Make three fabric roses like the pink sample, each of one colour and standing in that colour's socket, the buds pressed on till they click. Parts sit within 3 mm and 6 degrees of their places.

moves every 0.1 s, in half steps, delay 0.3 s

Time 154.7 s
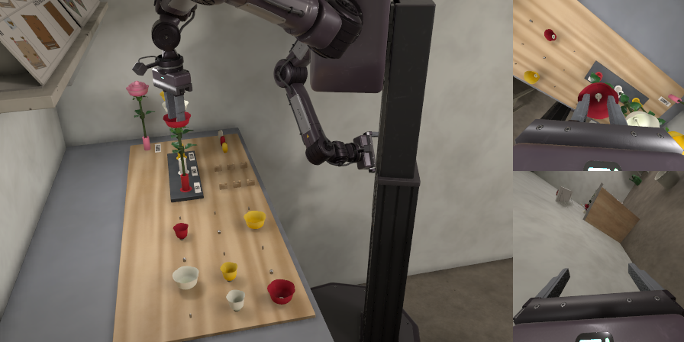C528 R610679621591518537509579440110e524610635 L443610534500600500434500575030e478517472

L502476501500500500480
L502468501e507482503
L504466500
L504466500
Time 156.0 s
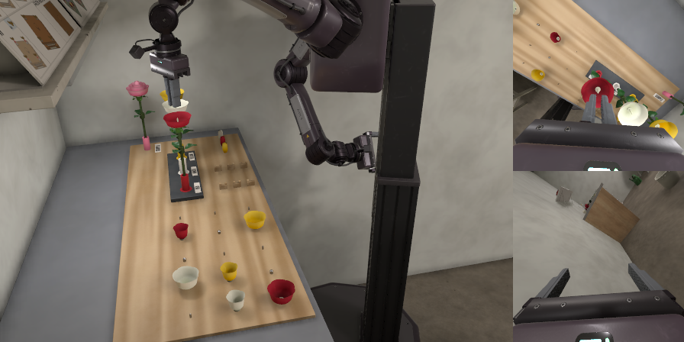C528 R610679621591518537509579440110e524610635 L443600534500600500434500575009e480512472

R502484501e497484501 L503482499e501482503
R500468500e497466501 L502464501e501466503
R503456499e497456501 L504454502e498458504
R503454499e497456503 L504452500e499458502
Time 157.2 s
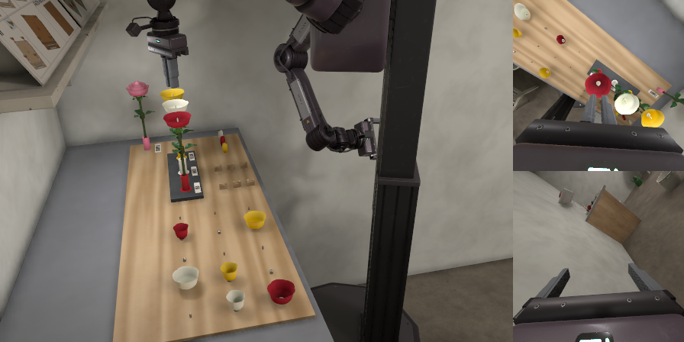C528 R610666621591518537509579440110e524597635 L443587534501600500434500575009e480499472

L521510481
L534528467
L547546457
L553558451
L555564447
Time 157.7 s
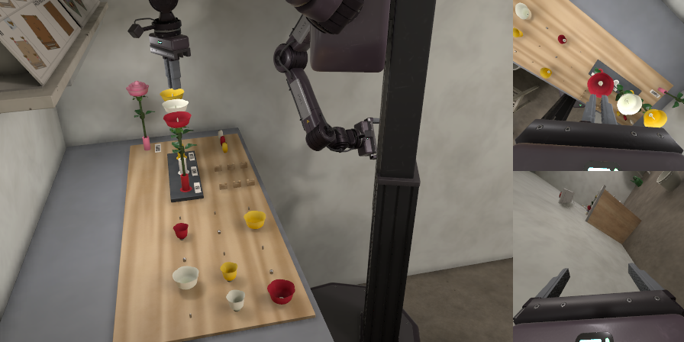C528 R610666621591518537509579439110e524597635 L446589532500600500434500575009e482501467

L557566448e521534450
L557566448e525534452
L556564450499500502500e525542452
L556566450e527564446
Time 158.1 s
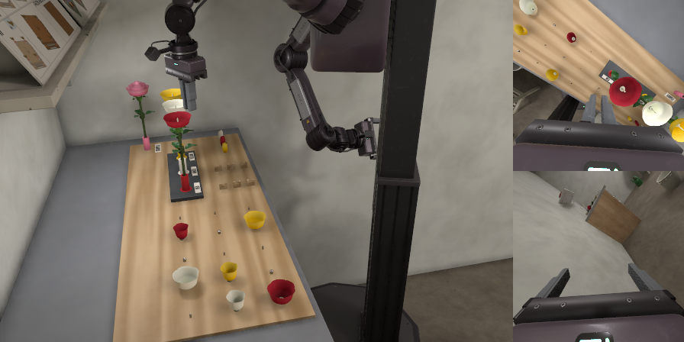C528 R610666621591518537509579440110e524597635 L457602521500600500434500575009e486509456

L556566450e535578443
L554566449e544576447
L554568449e554572449
L555568452e561562454
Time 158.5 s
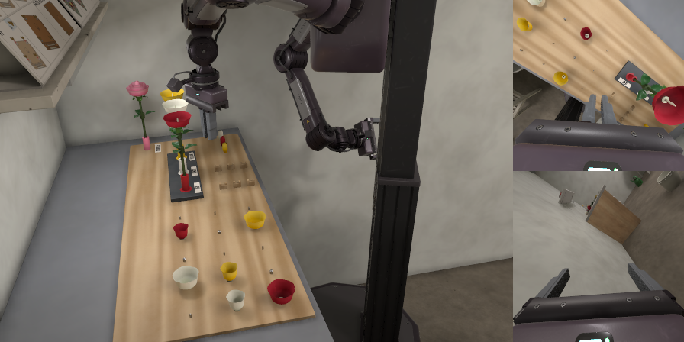C528 R610666621591518537509579440110e524597635 L470617510500600500434500575009e493522444

L552564455e564548462
L547558457e561534469
L546558459e556522476
L542556463
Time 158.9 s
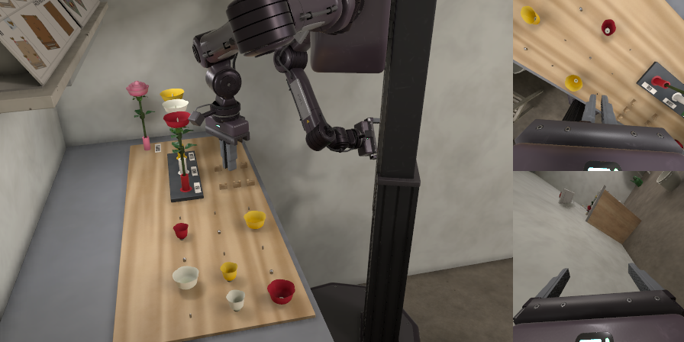C528 R610666620591518537509579440110e524597635 L482634497500600500434500575009e507536434

L531546472
L521536481
L513520490
hold
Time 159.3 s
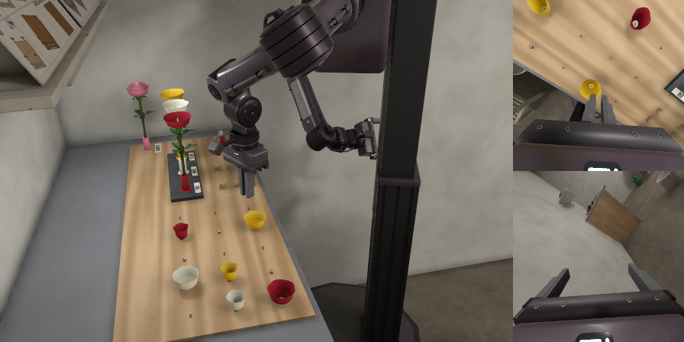C528 R610666620591518537509579440110e524598635 L491647489500600500434500575009e517540430

hold
hold
R502500501
hold
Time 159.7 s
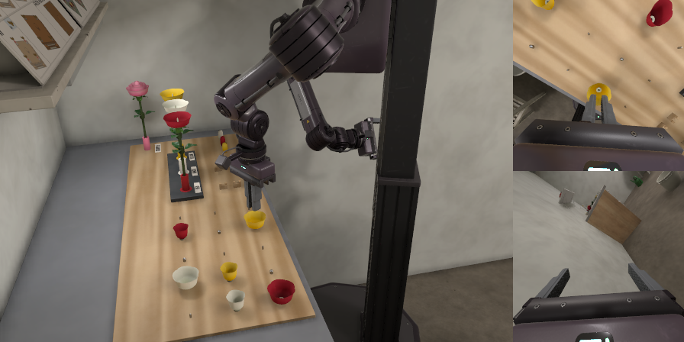C528 R610666621591518537509579440110e524598635 L492649488500600500434500575009e518540430

L503498503
hold
hold
L501500503
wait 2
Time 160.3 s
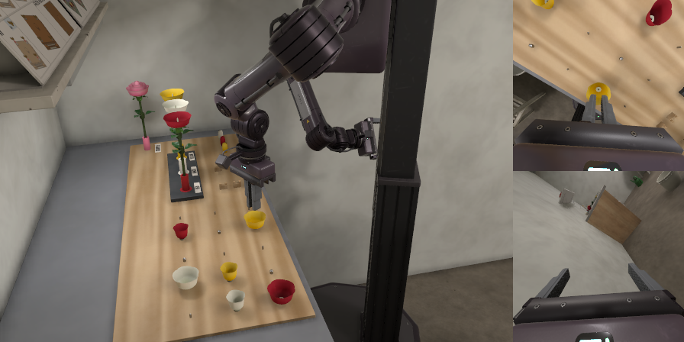C528 R610666620591518537509579440110e524598635 L492649488500600500434500575009e518540430

L504512502
L504528502
L503532503
L503528503e483510508
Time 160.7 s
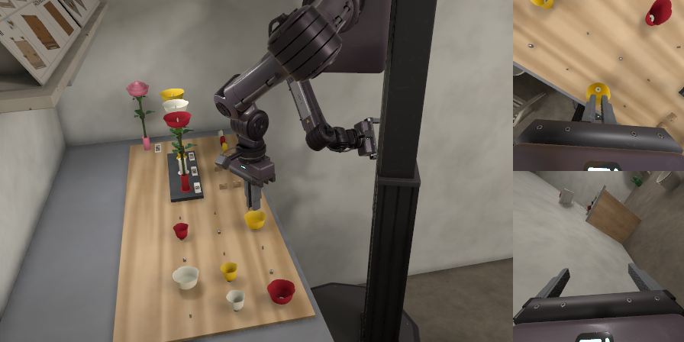C528 R610666620591518537509579440110e524597635 L492651488500600500434500575009e517540430

L502526501e489512506
L502524501500500500513
L502514501
hold
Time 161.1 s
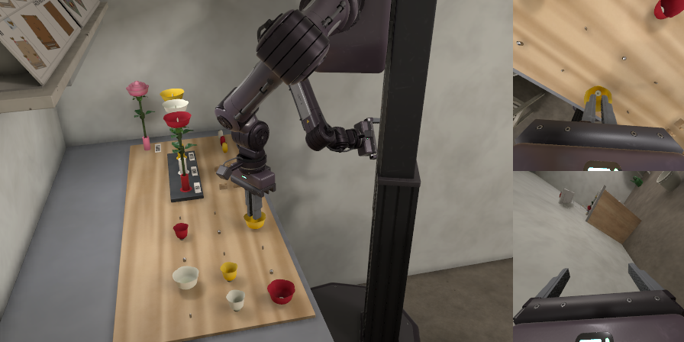C528 R609666621591518537509579440110e524597635 L492658488500600500434500575009e512542432

hold
hold
hold
hold
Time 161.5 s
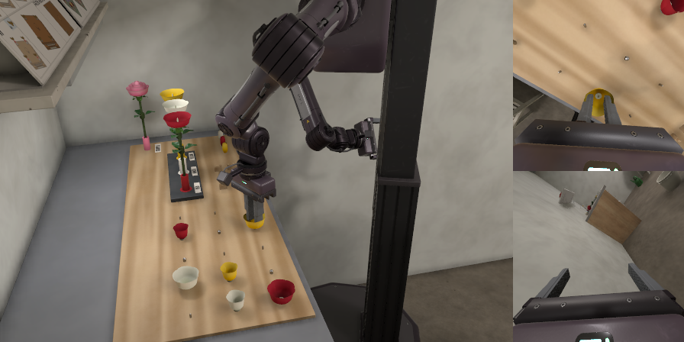C528 R610666620591518537509579440110e524597635 L492660488500600500434500575021e511543432

hold
L502486501
L500472504
L496464520
L491460537
L480450561
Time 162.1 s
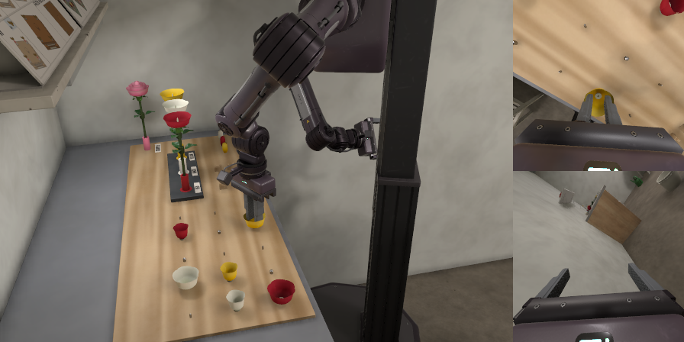C528 R610666620591518537509579440110e524597635 L492657489500600500434500575021e513542432

L475442579
L472438586
L471438588
L471438588
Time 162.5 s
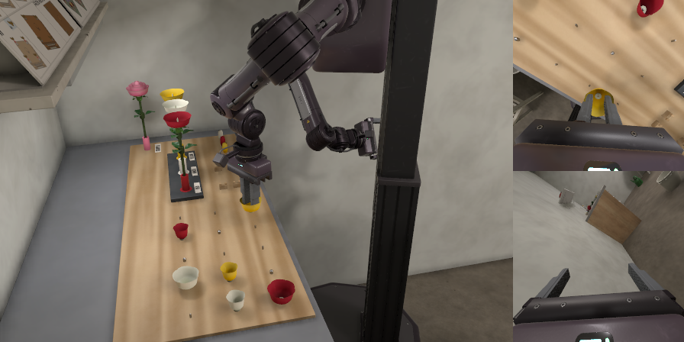C528 R610666620591518537509579440110e524597635 L488646500500600500434500575021e503543436

L473440589e415472577
Re502496494 L473440589e419444587
L471440588e430426592
L470442587e446428590
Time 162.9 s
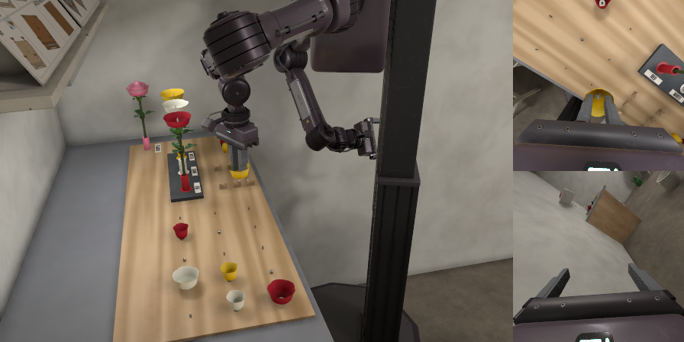C528 R609666621591518537509579440110e524597635 L481633520500600500434500575021e484540451

L470442587e462428590
L467442588e473430589
L465444587e483436586
L463444586e490452580
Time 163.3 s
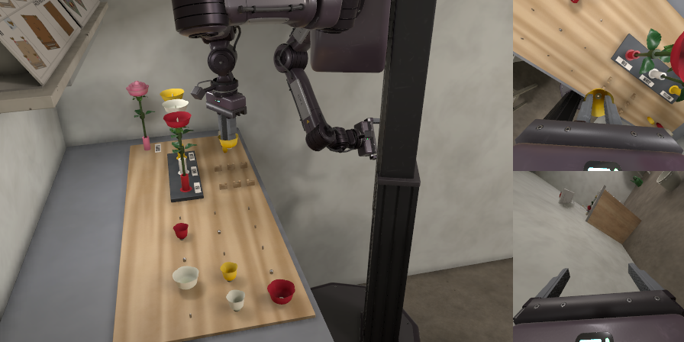C528 R609666621591518537509579440110e524597635 L473620539500600500434500575021e471524471

L461446586e493466577
L458450584e501460579
L450452583e507460581
L442456580e507476581
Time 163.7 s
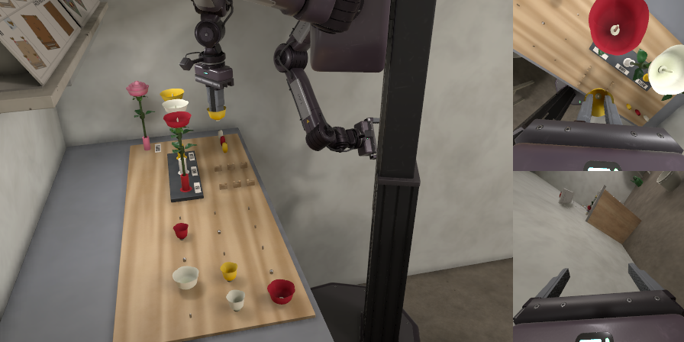C528 R610666621591518537509579439110e524598635 L466609556500600499434500575021e468513489

L437462577e507490581
L425474568e508500579
L418486559e509510580
L427498545e510516574
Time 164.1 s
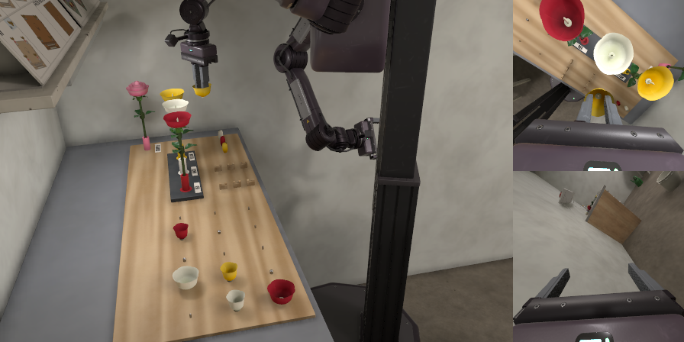C528 R610666621591518537509579439110e524597635 L451599576500600499434501575021e470506508

L445508531
L471518516
L492524503
L500516496
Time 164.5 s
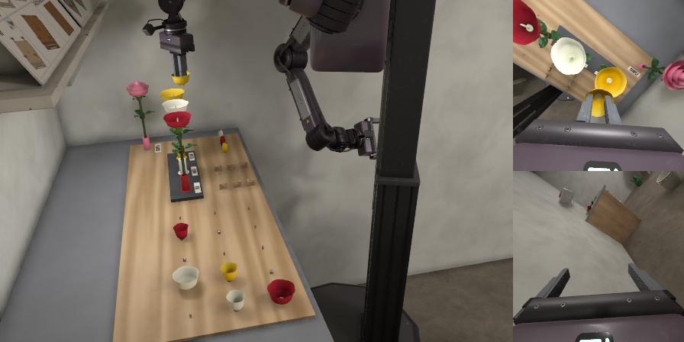C528 R609666621591518537509579439110e525597635 L436598587501600499434501575021e472509524

hold
hold
L503500497
hold
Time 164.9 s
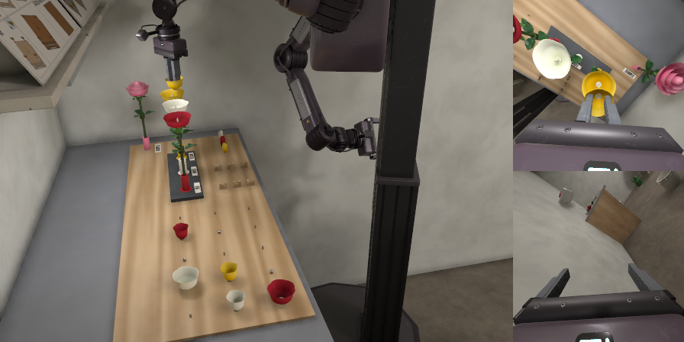C528 R610666621591518537509579439110e525597635 L434601588500600500434500575021e471511525

hold
L500498496
L497500492
L496500490
L494500489
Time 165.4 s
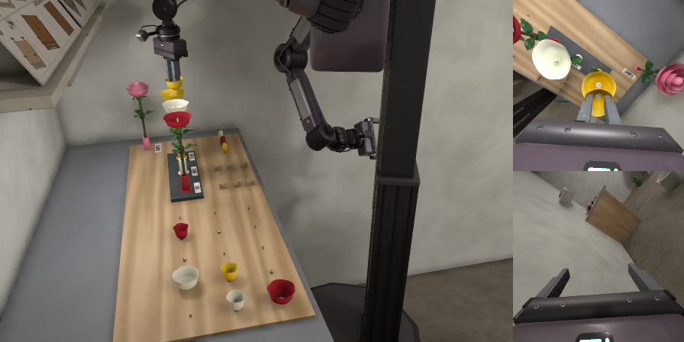C528 R610666621591518537509579439110e525597635 L434601587500600500434500575021e471512525

L494500489
L495502491
L499504493
L500506496
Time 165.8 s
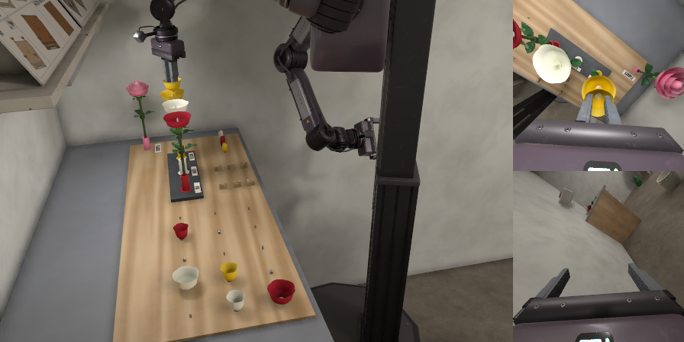C528 R610666621591518537509579439110e525597635 L432602586500600500434500575021e471512524

L502508496
L503508497
L503508497
L503508497
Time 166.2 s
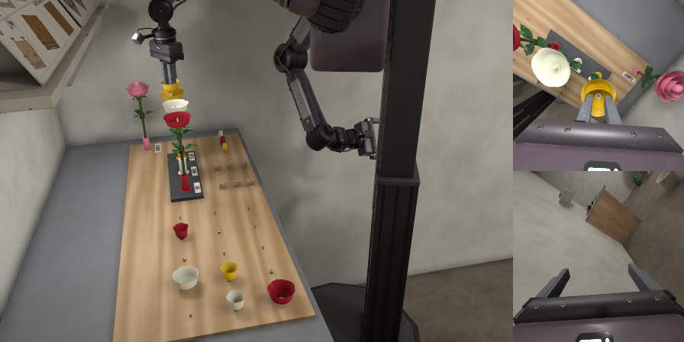C528 R610666621591518537509579439110e525597635 L432603585500600500434500575021e471513524

L505508498
L507508499
L507508499
L506508501
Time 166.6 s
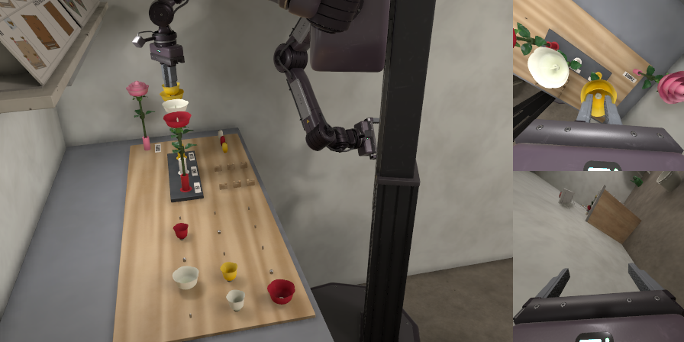C528 R610666621591518537509579439110e525597635 L432606585500600500434500575021e470514524

L506508501
L505508498
L505504498
hold
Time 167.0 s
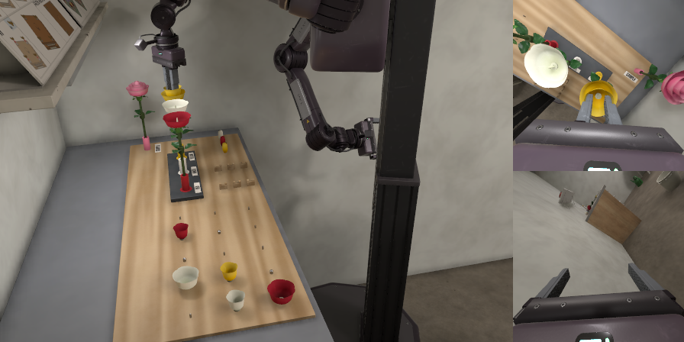C528 R610666621591518537509579439110e525597635 L433607586500600500434500575021e470515524

hold
hold
hold
L502498494
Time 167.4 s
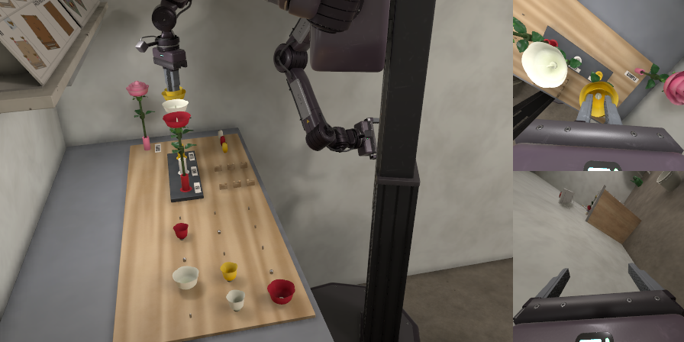C528 R610666621591518537509579439110e525597635 L433608586500600500434500575021e470515524

L501498492
hold
hold
hold
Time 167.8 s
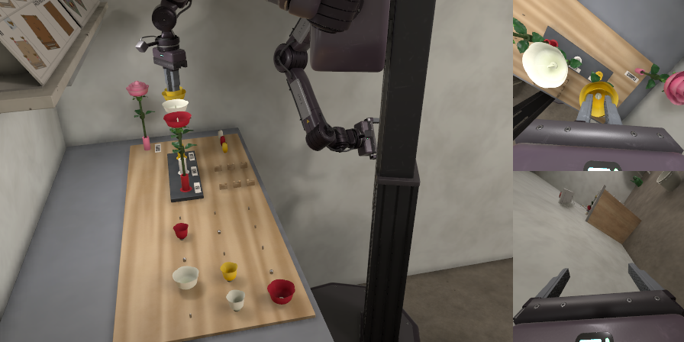C528 R610666621591518537509579439110e525597635 L433608585500600500434500575021e470515524

hold
L503500497500500500489
hold
hold
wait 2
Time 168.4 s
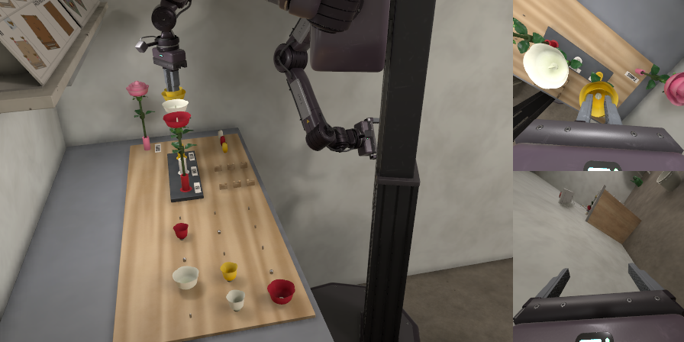C528 R610666621591518537509579439110e525597635 L433608585500600500434500575019e470515523

L503490499
L503476499
L504468495
L504470491
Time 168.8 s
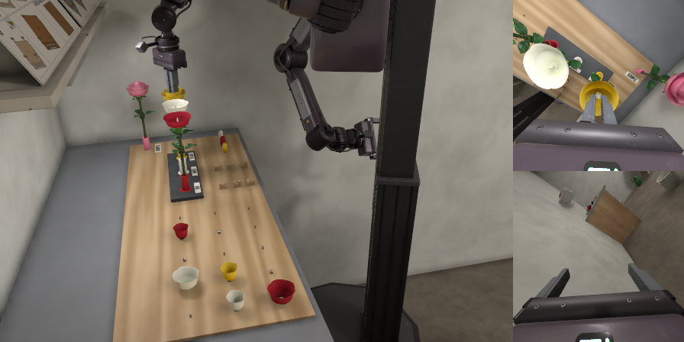C528 R610666621591518537509579439110e525597635 L433607585500600500434500575010e470515523

L505474474
L509480449
L512486420e493478423
L516490400e497478405
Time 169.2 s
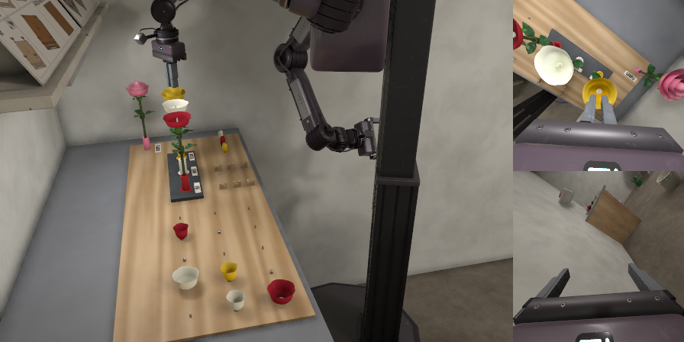C528 R610667621591518537509579439110e525597635 L434601582500600500434500575010e470511520

L518492392e502484399
L518494392e507488401
L519496393500500500500
L519496393
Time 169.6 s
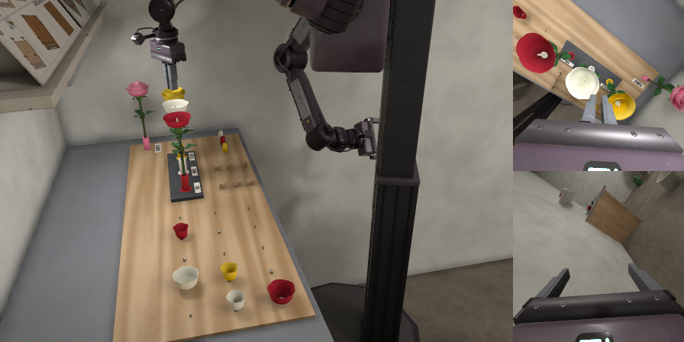C528 R610666621591518537509579439110e524598635 L437599561500600500434500575010e470507500

L519500393
L517504394
L517512394e535508417
L519516395e540510421
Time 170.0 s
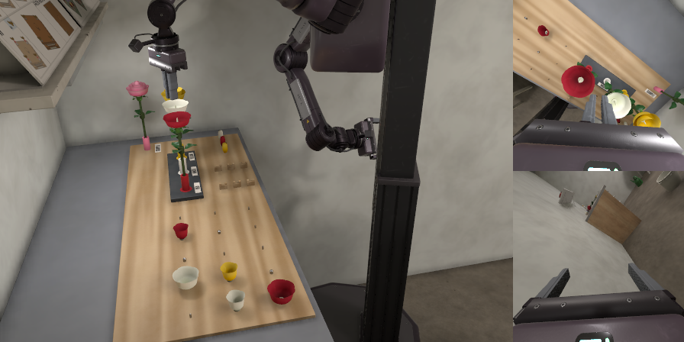C528 R610666621591518537509579440110e524597635 L441599540499600501434499575010e475506477

L518520397
L517524399
L519530399
L518534401
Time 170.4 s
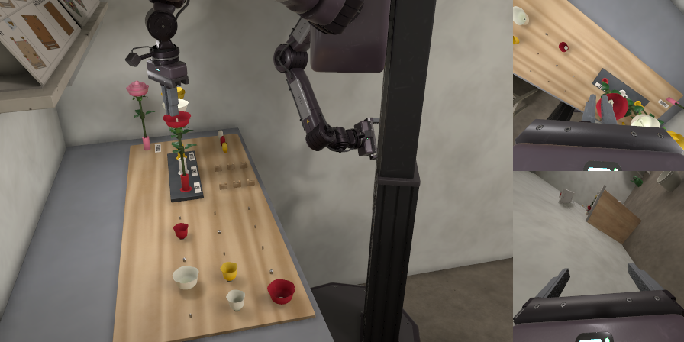C528 R610666621591518537509579440110e524597635 L444602517499600501434499575010e484509458

L517538403
L517542405
L516546407e553560451
L515550409e553568457
